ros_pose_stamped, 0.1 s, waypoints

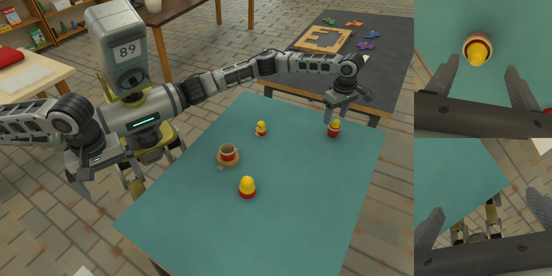R 378 -143 257, 0 0 -100, 0 -100 0, 110. L 372 626 89, 0 0 -100, -7 -100 0, 62. Base. Camera 830 -72 730, -67 28 -69, 46 88 -10
right_pose: {position: {x: 0.3776, y: -0.1430, z: 0.2567}, orientation: {x: -1.000, y: 0.000, z: 0.000, w: 0.001}}
right_gripper: {position: 0.1100}
left_pose: {position: {x: 0.3721, y: 0.6261, z: 0.0894}, orientation: {x: -0.999, y: 0.033, z: 0.000, w: 0.001}}
left_gripper: {position: 0.0619}
base: {forward: 0.0000, left: 0.0000, turn_left: 0.000}

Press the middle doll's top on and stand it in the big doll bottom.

right_pose: {position: {x: 0.3777, y: -0.1424, z: 0.2568}, orientation: {x: -1.000, y: 0.000, z: 0.000, w: 0.000}}
left_pose: {position: {x: 0.3192, y: 0.5579, z: 0.0994}, orientation: {x: -0.996, y: -0.088, z: -0.002, w: 0.000}}
